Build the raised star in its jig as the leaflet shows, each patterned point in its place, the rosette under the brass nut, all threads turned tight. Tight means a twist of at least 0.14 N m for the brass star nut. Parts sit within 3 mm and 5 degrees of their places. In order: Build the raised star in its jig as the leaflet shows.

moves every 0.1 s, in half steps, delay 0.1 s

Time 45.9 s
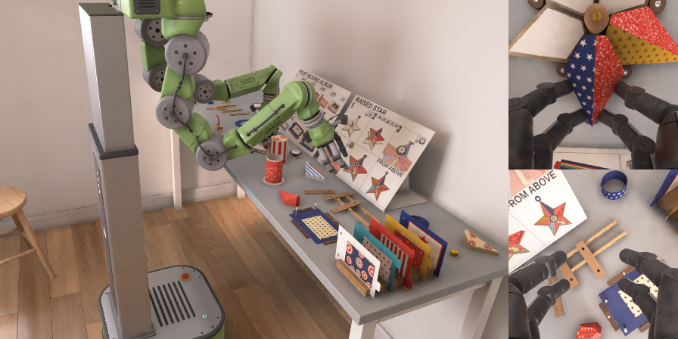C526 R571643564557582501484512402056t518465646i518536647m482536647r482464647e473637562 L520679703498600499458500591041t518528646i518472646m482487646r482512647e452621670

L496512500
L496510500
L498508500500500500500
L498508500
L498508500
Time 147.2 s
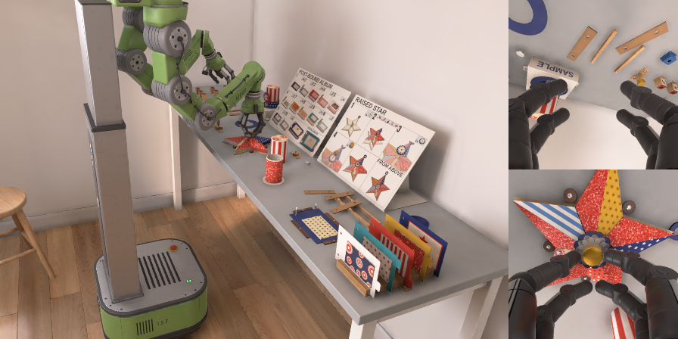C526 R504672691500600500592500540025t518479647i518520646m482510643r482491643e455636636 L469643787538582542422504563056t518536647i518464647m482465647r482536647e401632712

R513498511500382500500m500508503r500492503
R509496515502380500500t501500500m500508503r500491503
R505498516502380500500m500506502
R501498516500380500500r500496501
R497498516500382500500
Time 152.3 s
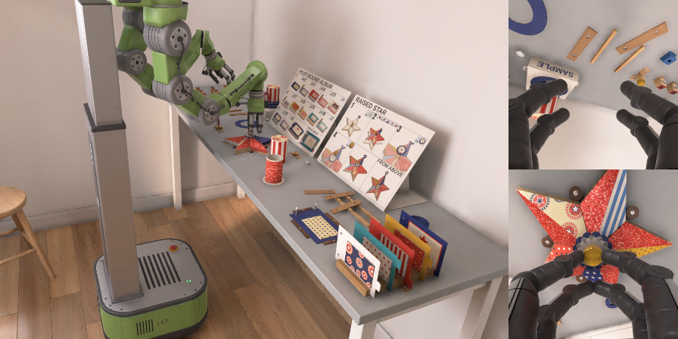C526 R507672695500600500499500600016t518484646i518516646m482506642r482495642e458632640 L469643787538582542422504563056t518536647i518464647m482465647r482536647e401632712

R493500481500614500500
R489500483500614500500e491502489 Le500502500
R487500485500616500500e489496489 Le500502498
R483500489500614500500
R483500491500606500500
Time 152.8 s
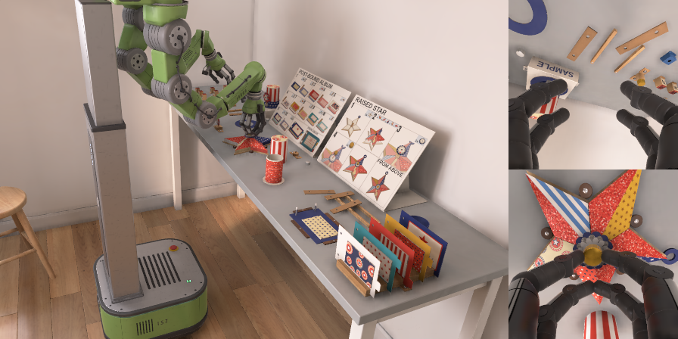C526 R504672691501600500591499541016t518484646i518516646m482506642r482495642e455635636 L469643787538582542422504563056t518536647i518464647m482465647r482536647e401632712

R486500495500592502500
R490500497500562502500
R494500498500534500500
hold
hold
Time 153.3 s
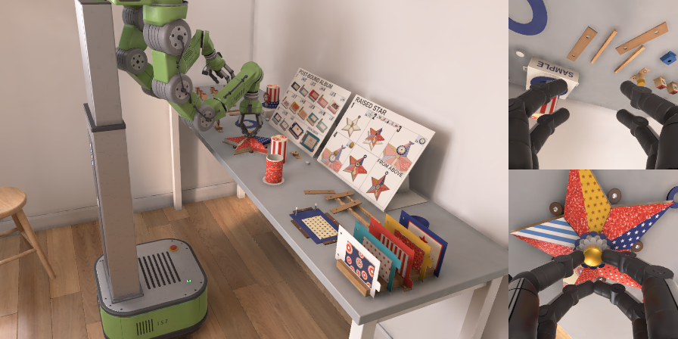C526 R502672690500600500600500492016t518484646i518516646m482506642r482495642e454636636 L469643787538582542422504563056t518536647i518464647m482465647r482536647e401632712

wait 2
Rt500510496i499485494m500494497r500506497
R498498498t500504499i500495498m500498499r500502499
R500498498500492500500t500499500i500501500m500501500r500499500
R502498498500480500500t500499500i500501500m500501500r500499500
R506498498500454500500t500498500i500501500m500502500r500498500
R510498499500426500500t500498500i500502500m500502500r500498500
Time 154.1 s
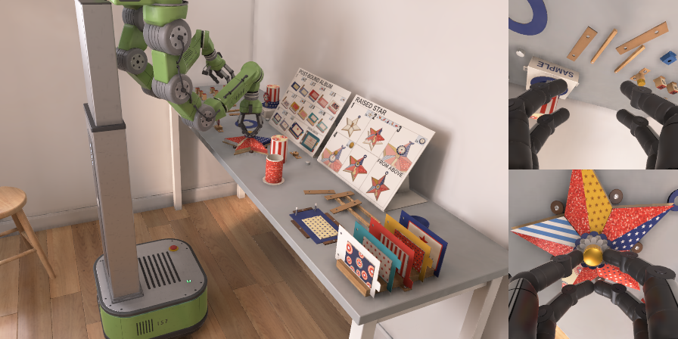C526 R502672690500600500600500499020t518482647i518518647m482508643r482493643e454636636 L469643787538582542422504563056t518536647i518464647m482465647r482536647e401632712

R512498503500406500500t500497499i500503499m500503500r500497500
R515498507500396500500t500499499
R515498509500390500500t500499500i500501500m500506502r500493502
R511498511502388500500m500508503r500491503
R507498514502388500500m500508503r500491503
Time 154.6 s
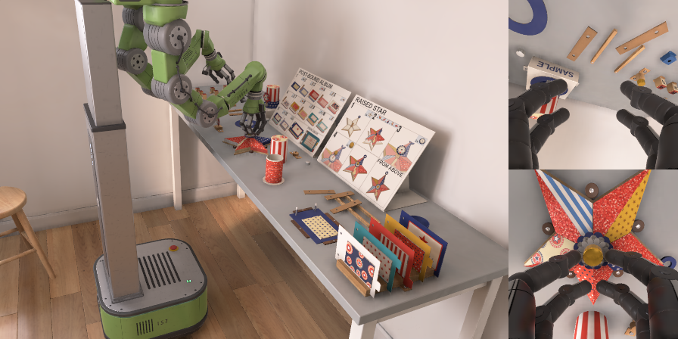C526 R506672692500600500567500574025t518480646i518521646m482511643r482489643e456633637 L469643787538582542422504563056t518536647i518464647m482465647r482536647e401632712

R503498516500388498500m500506502r500494502
R499498516500390498500
R495498516500388500500m500502501r500498501
R493498515502388500500
R489498513502388500500
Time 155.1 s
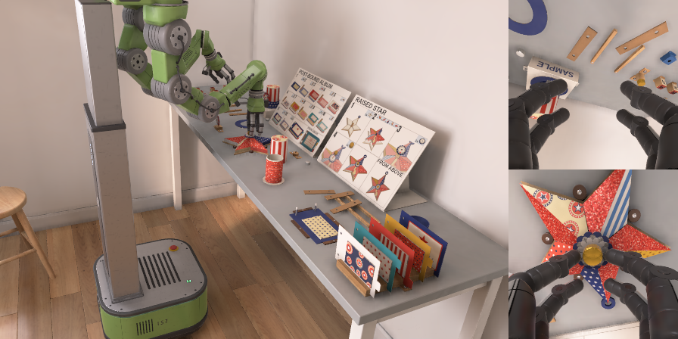C526 R507672696500600500471500596026t518479646i518521647m482520646r482480646e458629640 L469643787538582542422504563056t518536647i518464647m482465647r482536647e401632712

R487500509500390500500
R484500507500390500500
R482500505500388500500
R480498502500388500500
R482498497500388500500
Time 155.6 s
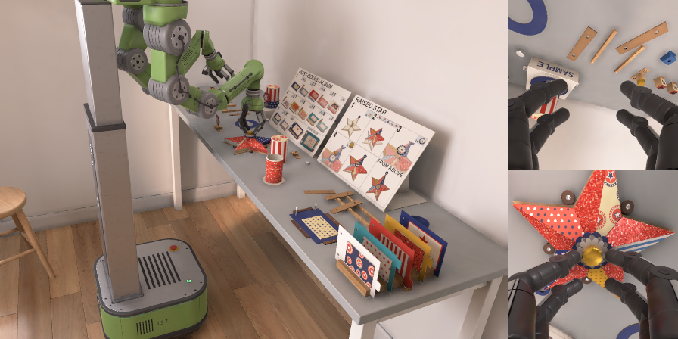C526 R503672699500600500403500524026t518479646i518521647m482521647r482480647e456626640 L469643787538582542422504563056t518536647i518464647m482465647r482536647e401632712

R482498495500390500500
R483498491502390500500
R485500487502390500500
R487500485500388500500
R489500483500388500500
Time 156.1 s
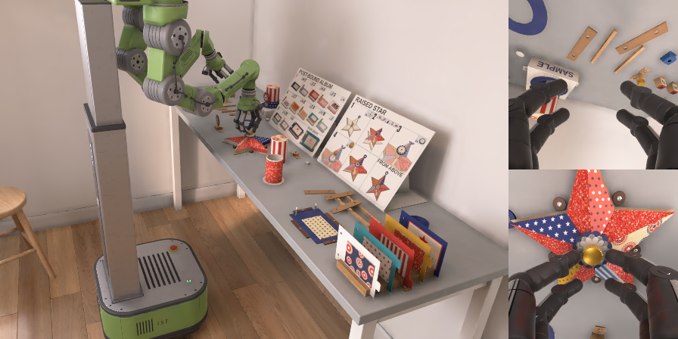C526 R499672698500600501429501430026t518479646i518521647m482521647r482480647e453623637 L469643787538582542422504563056t518536647i518464647m482465647r482536647e401632712

R493498483500388500500
R496498480500390500500
R501498482500398500500
R503500484500412500500
R503500488500440500500
